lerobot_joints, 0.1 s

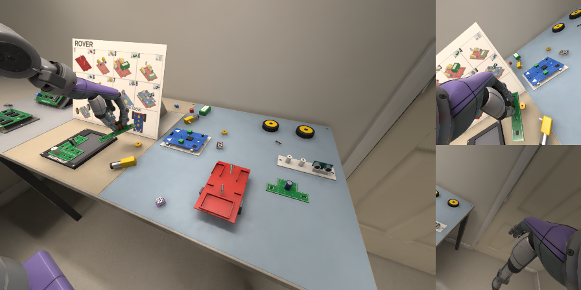R joints 149 67 -74 99 -94 95 -149, 518 -331 268, 0 0 -100, 100 0 0, 96, tips 15 -12 123, 21 106 124, 4 106 125, -13 107 122. L joints 129 115 -77 123 87 -71 18, 364 477 102, 0 0 -100, -99 -17 0, 10, tips 16 -36 125, 24 -60 125, 7 -60 126, -10 -41 62. Torso joints 300. Head 31 40. Camera 191 44 341, 65 40 -64, 52 -85 0
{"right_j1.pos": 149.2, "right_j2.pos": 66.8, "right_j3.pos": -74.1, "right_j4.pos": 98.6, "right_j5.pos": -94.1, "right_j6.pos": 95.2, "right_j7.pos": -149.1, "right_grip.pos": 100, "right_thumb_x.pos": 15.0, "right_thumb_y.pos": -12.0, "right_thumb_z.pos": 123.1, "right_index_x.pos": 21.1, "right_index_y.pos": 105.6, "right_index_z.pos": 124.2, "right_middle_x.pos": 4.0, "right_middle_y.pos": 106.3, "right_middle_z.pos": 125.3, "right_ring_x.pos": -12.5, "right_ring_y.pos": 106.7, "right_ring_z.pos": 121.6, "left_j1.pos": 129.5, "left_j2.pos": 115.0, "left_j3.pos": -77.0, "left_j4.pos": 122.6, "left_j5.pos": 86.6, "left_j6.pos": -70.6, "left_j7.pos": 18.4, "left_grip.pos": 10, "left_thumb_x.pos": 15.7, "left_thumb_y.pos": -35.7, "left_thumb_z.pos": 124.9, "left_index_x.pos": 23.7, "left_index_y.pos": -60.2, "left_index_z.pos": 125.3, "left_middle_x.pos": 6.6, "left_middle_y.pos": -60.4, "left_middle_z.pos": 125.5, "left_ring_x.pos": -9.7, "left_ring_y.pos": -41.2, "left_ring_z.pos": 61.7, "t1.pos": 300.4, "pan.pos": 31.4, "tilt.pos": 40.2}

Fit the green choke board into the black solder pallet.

{"right_j1.pos": 149.0, "right_j2.pos": 66.9, "right_j3.pos": -74.1, "right_j4.pos": 98.7, "right_j5.pos": -94.2, "right_j6.pos": 95.1, "right_j7.pos": -149.0, "right_grip.pos": 100, "right_thumb_x.pos": 14.9, "right_thumb_y.pos": -12.0, "right_thumb_z.pos": 123.1, "right_index_x.pos": 21.1, "right_index_y.pos": 105.6, "right_index_z.pos": 124.3, "right_middle_x.pos": 3.9, "right_middle_y.pos": 106.3, "right_middle_z.pos": 125.3, "right_ring_x.pos": -12.6, "right_ring_y.pos": 106.7, "right_ring_z.pos": 121.6, "left_j1.pos": 129.5, "left_j2.pos": 120.3, "left_j3.pos": -77.0, "left_j4.pos": 118.0, "left_j5.pos": 84.0, "left_j6.pos": -71.6, "left_j7.pos": 18.9, "left_grip.pos": 0, "left_thumb_x.pos": 15.4, "left_thumb_y.pos": -40.0, "left_thumb_z.pos": 123.6, "left_index_x.pos": 23.8, "left_index_y.pos": -57.8, "left_index_z.pos": 125.0, "left_middle_x.pos": 6.5, "left_middle_y.pos": -58.9, "left_middle_z.pos": 125.0, "left_ring_x.pos": -9.7, "left_ring_y.pos": -41.2, "left_ring_z.pos": 61.7, "t1.pos": 301.3, "pan.pos": 31.3, "tilt.pos": 40.1}
